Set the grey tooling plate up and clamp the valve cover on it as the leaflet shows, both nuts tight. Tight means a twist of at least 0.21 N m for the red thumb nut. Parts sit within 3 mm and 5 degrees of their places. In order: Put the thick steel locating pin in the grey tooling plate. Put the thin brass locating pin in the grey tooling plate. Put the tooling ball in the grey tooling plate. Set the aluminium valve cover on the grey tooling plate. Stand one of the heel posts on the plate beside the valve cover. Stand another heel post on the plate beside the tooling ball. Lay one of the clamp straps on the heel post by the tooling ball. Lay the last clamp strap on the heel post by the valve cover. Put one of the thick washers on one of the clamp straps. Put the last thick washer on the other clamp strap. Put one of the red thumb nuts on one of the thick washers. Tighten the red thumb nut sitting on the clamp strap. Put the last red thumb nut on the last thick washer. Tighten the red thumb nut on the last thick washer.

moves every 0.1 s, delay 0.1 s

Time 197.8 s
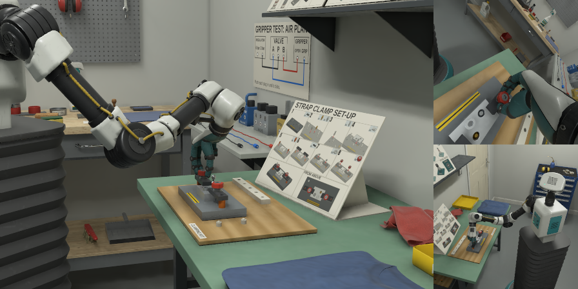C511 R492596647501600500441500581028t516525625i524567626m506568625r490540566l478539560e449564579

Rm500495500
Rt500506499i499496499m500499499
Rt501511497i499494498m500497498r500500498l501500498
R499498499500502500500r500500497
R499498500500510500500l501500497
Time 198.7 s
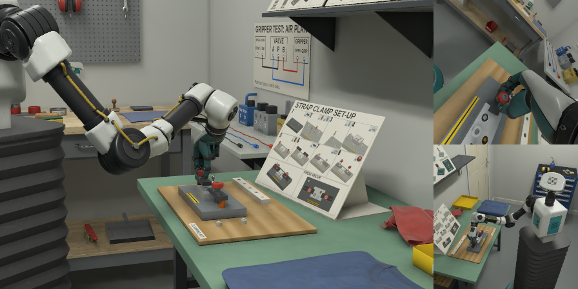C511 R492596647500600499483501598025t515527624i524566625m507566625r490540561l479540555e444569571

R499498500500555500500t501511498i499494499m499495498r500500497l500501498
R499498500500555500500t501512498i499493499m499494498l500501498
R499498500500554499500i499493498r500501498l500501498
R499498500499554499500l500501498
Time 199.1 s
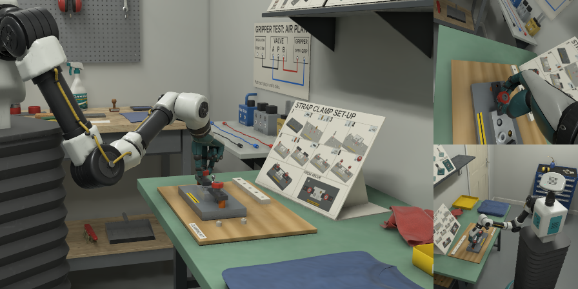C511 R492596647499600500557500582024t515527625i525566626m506566625r490540558l479541553e427577575

R499498500499554499500
R499498500499554500500i498493498r499501499
R499498500499556500500
R499498500499556500500
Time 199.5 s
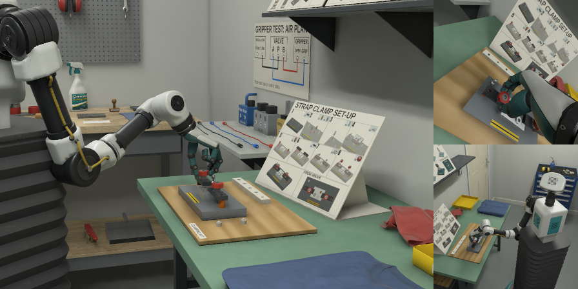C511 R492596647499600501598501519024t515527625i524566625m506566625r490541557l478541552e413578592

R499498500498556499500t501512497r500502499
R499498500498556499500
R499498500499553499500t501509498i499495499m500496499r500501499
R499497499500542499500t500503500i500498500m500499500r500499500
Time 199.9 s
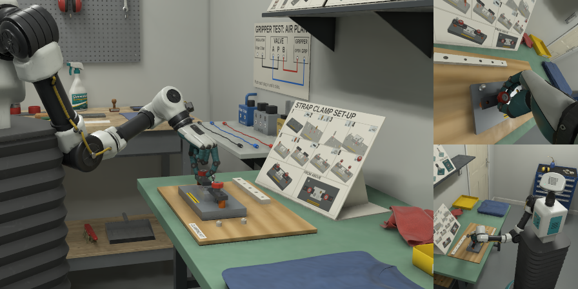C511 R492596647500600500588500452024t515527625i524566625m506566625r490543556l478541551e414573604

R499497499500527500500t500499500i500501500m500501500
R499498499500506500500t500497500i500503500m500503500
R499498499500487500500t501496500i500506500m500505500
R498499500500467500500t501495499i500506500m500505500r500500503l500500503
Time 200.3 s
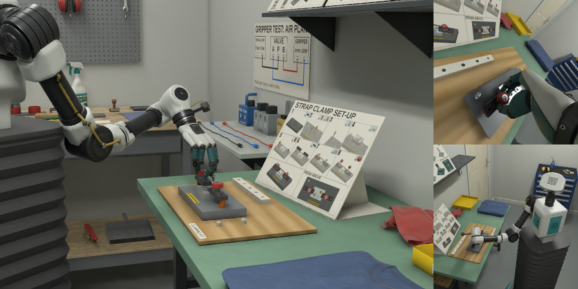C511 R492596647500600500571500430029t515524625i524568626m506568625r490542556l478541551e419568611

R498499500500452500500t500497499r500499504l500499503
R498499500500445500500i500501500r500499507l501497504
R499498500500444500500t500501500l501498504
R500498500500444500500t500501500r500499504l501499504
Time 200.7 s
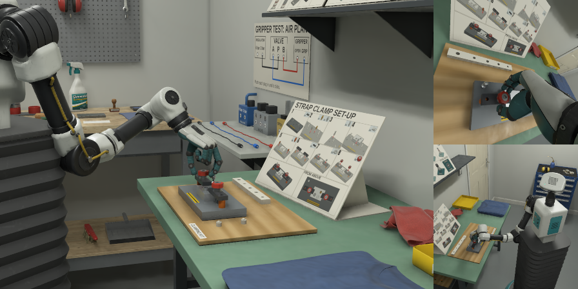C511 R492596647499600500599501489037t515520624i524572626m506572625r490541562l479539555e412574601

R499498500501444500500m501500500r500500502
R499498500501445500500r500500502l500500502
R499498500501445500500
R499498500501446500500
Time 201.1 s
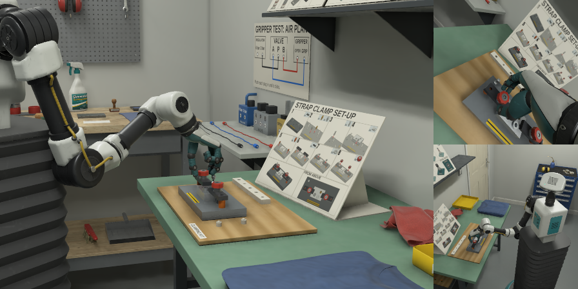C511 R492596647500600499578501562036t515521624i524572626m507572625r490540565l479539559e418579584

R498498500501446500500
R498498501501446501500
R499498501500444501500
R500498500500444501500
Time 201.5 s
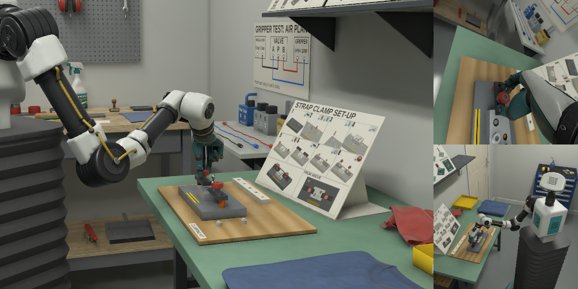C511 R492597647501600499503501600036t515521624i524572626m507572625r490540566l479539559e440572570

R499497500501445502500t500503500i500495500m500496500
R499497500501456502500t500505500i500494500m500495500
R499497500501468501500i500493500m500495500
R498498500500483501500t500504500i500493500m500494500
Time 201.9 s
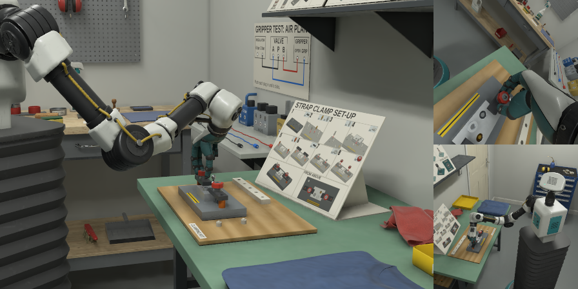C511 R492597647500600500443500582028t515525624i524567626m507568626r490540566l479539559e450564579

Rt500499500i500498500m500494500
Rt500502499i499497499m500499499
R499498499t500507498i499495498m500498498r500500499l500500499
Rt500512498i499493498m499497498r500500497l501500498
R499498499500503500500t501516496i499491497m499493497l501501497
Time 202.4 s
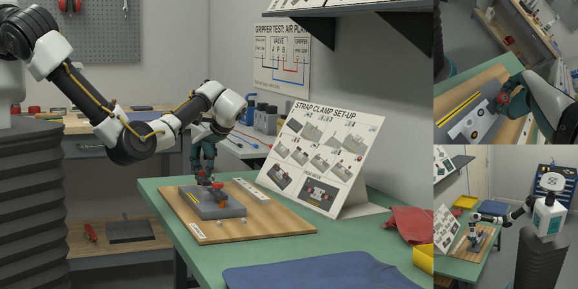C511 R492597647500600500439500579026t516525624i524566626m507566625r490540565l478539559e450563581

R499498500500510499500t501519495i498489497m499491497r500500497
R499498500500522499500i498488497r500500497l501500497
R499498500500538500500t502519495m500490497l500500498
R499498500500550500500r500500497l500500498
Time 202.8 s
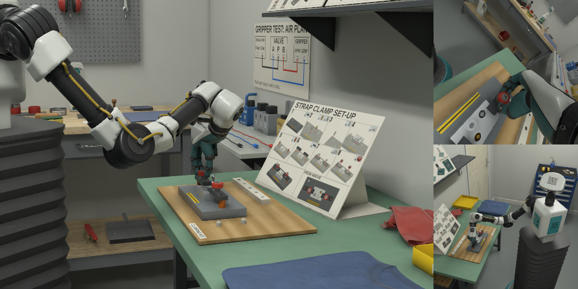C511 R492597647500600500451500587024t515527624i524565626m506566625r490540562l479540556e449565577

R499498500500554499500i498488496m500490496l500500498
R499498500500554499500r500501497l500501498
R499498500500554500500
R499498500500555500500
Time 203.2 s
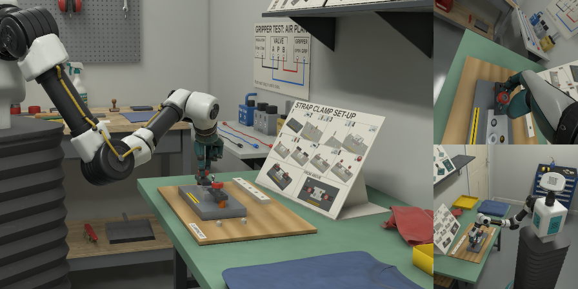C511 R492597647500600500531500595024t515527624i524565626m506566625r490541558l479540553e432575572

R499498500499555499500r499501498l500501499
R499498499499555499500
R499498499499555499500
R499498499499555500500
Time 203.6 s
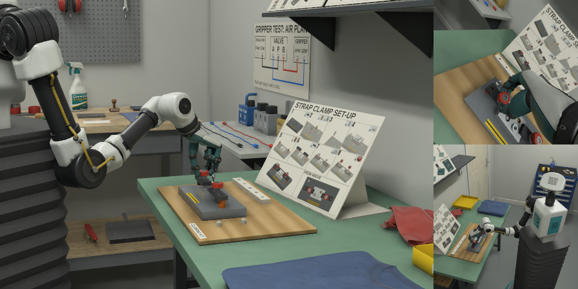C511 R492597647499600501589500546024t514527624i525564625m506566625r490542556l478541552e415578588

R499498499498555500500t505519494r500501499l500501499
R499498499498555500500
R499497499499555499500
R499497499499550499500t509519495i497490497
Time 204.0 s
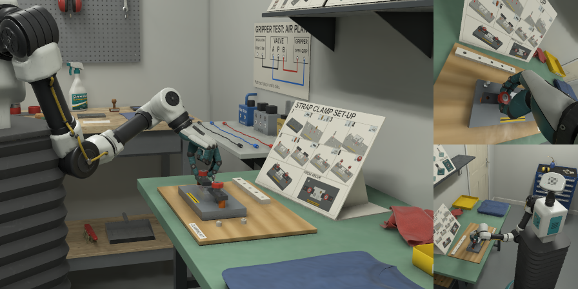C511 R492597648499600500598501480023t511527624i525563625m506566625r490543556l478542551e413575601

R498497499499539499500
R498497498499524500500t512519495m499489496
R498497498500512500500
Rt513520494
